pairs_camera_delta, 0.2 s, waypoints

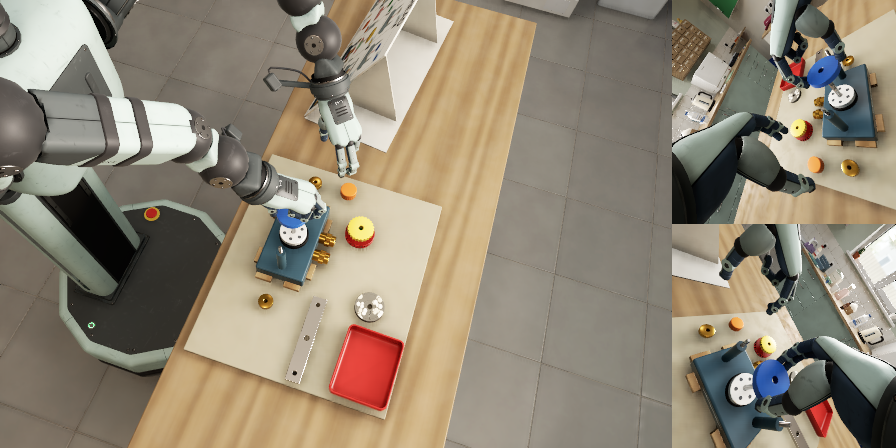R -68 -21 890, -6 42 90, 100 0 7, 48, tips 12 4 105, 19 65 105, 6 64 106, -9 36 47. L -2 -124 940, -6 43 90, -47 -81 36, 67, tips 13 0 105, 20 -79 106, 5 -79 105, -9 -34 55. Base. Camera 936, 5 -43 -90

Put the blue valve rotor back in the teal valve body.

R: position x=-1 y=+5 z=+8 grip=-14 thumb thumb_x=+1 thumb_y=+17 thumb_z=-1 index index_x=-1 index_y=-6 index_z=-1 middle middle_x=+0 middle_y=-11 middle_z=-3 ring ring_x=+0 ring_y=-1 ring_z=+0 | L: position x=+36 y=+86 z=+18 rotation rx=-1.3 ry=+9.4 rz=+18.7 grip=+1 thumb thumb_x=+0 thumb_y=+0 thumb_z=+0 index index_x=+0 index_y=-1 index_z=+0 middle middle_x=+0 middle_y=+0 middle_z=+0 ring ring_x=+0 ring_y=+0 ring_z=+0 | base forward=+0 left=+0 turn_left=+0.0
